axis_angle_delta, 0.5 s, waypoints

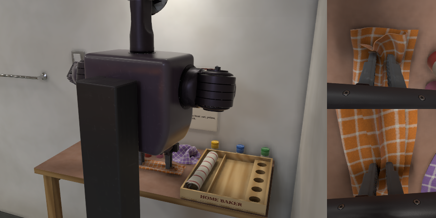R 430 130 16, 0 -1 -100, 98 18 0, 13. L 403 267 15, 0 0 -100, 98 18 0, 16. Base. Camera -709 -536 672, 82 50 -28, 52 -85 0

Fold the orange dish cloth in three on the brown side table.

right position: 0.1 0.0 -0.1; rotation: -0.19 -0.98 0.07 0.3; gripper: 0.6
left position: 0.5 0.0 -0.1; rotation: -0.05 -1.00 -0.06 0.3; gripper: 0.8
base: 0.0 0.0 0.0
